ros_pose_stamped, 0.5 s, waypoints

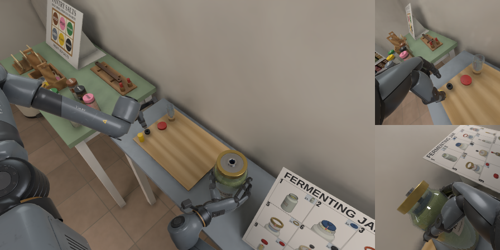R 544 62 909, 81 58 -8, 59 -81 1, 96, tips 17 -14 121, 29 109 122, 6 105 125, -18 104 121. L 453 467 908, 19 -5 -98, -7 -100 4, 23, tips 17 -20 123, 26 -73 125, 6 -44 75, -13 -40 66. Base. Camera 244 -160 1630, 36 52 -77, 78 -62 -6
right_pose: {position: {x: 0.5435, y: 0.0616, z: 0.9088}, orientation: {x: -0.700, y: -0.229, z: -0.644, w: 0.206}}
right_gripper: {position: 0.0960}
right_thumb: {thumb_x: 0.0167, thumb_y: -0.0137, thumb_z: 0.1213}
right_index: {index_x: 0.0294, index_y: 0.1090, index_z: 0.1222}
right_middle: {middle_x: 0.0056, middle_y: 0.1051, middle_z: 0.1248}
right_ring: {ring_x: -0.0178, ring_y: 0.1043, ring_z: 0.1208}
left_pose: {position: {x: 0.4531, y: 0.4669, z: 0.9083}, orientation: {x: 0.994, y: -0.034, z: 0.098, w: 0.024}}
left_gripper: {position: 0.0227}
left_thumb: {thumb_x: 0.0168, thumb_y: -0.0195, thumb_z: 0.1235}
left_index: {index_x: 0.0259, index_y: -0.0731, index_z: 0.1248}
left_middle: {middle_x: 0.0056, middle_y: -0.0442, middle_z: 0.0747}
left_ring: {ring_x: -0.0131, ring_y: -0.0398, ring_z: 0.0665}
base: {forward: 0.0000, left: 0.0000, turn_left: 0.000}

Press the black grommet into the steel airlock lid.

right_pose: {position: {x: 0.5446, y: 0.0617, z: 0.9085}, orientation: {x: -0.699, y: -0.231, z: -0.644, w: 0.208}}
right_gripper: {position: 0.0895}
right_thumb: {thumb_x: 0.0159, thumb_y: 0.0172, thumb_z: 0.1243}
right_index: {index_x: 0.0364, index_y: 0.0847, index_z: 0.1279}
right_middle: {middle_x: 0.0076, middle_y: 0.0915, middle_z: 0.1256}
right_ring: {ring_x: -0.0268, ring_y: 0.0953, ring_z: 0.1226}
left_pose: {position: {x: 0.4520, y: 0.4942, z: 0.8649}, orientation: {x: 0.994, y: -0.024, z: 0.108, w: 0.026}}
left_gripper: {position: 0.0232}
left_thumb: {thumb_x: 0.0168, thumb_y: -0.0190, thumb_z: 0.1235}
left_index: {index_x: 0.0258, index_y: -0.0734, index_z: 0.1248}
left_middle: {middle_x: 0.0056, middle_y: -0.0442, middle_z: 0.0749}
left_ring: {ring_x: -0.0132, ring_y: -0.0398, ring_z: 0.0666}
